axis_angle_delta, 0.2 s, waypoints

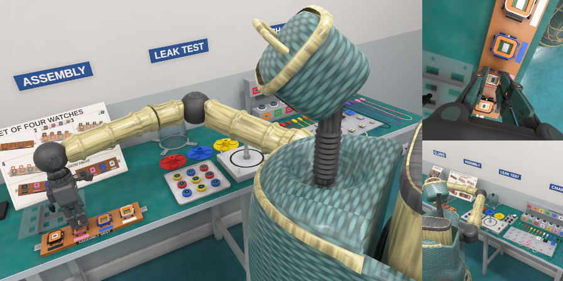R 723 220 832, -1 0 -100, -88 48 1, 26. Base. Camera -90 484 1459, 57 -66 -49, -79 -60 -11

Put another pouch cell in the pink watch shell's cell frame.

position: 0.1 0.8 -0.3; rotation: 0.50 -0.74 -0.44 0.5; gripper: 2.2
base: 0.0 0.0 0.0
